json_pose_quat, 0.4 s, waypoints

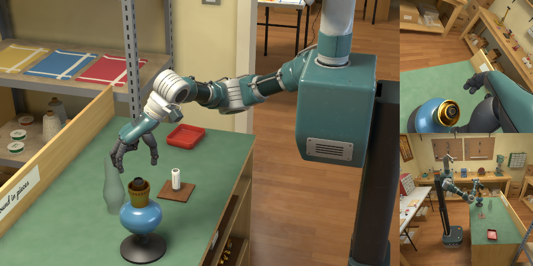R 514 96 286, 0 0 -100, 82 58 0, 73, tips 15 3 124, 24 91 125, 6 90 126, -10 40 66, -22 39 59. Base. Camera -16 1262 1084, 26 -83 -49, -96 -29 -1
{"arm": {"position": [0.514, 0.096, 0.286], "rotation": [0.000, 0.459, 0.888, 0.000], "gripper": 0.073, "thumb": [0.015, 0.003, 0.124], "index": [0.024, 0.091, 0.125], "middle": [0.006, 0.090, 0.126], "ring": [-0.010, 0.040, 0.066], "little": [-0.022, 0.039, 0.059]}, "base": [0.000, 0.000, 0.000]}

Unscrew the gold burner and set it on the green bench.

{"arm": {"position": [0.514, 0.097, 0.215], "rotation": [0.001, 0.459, 0.888, 0.000], "index": [0.024, 0.091, 0.126], "middle": [0.006, 0.091, 0.126]}}
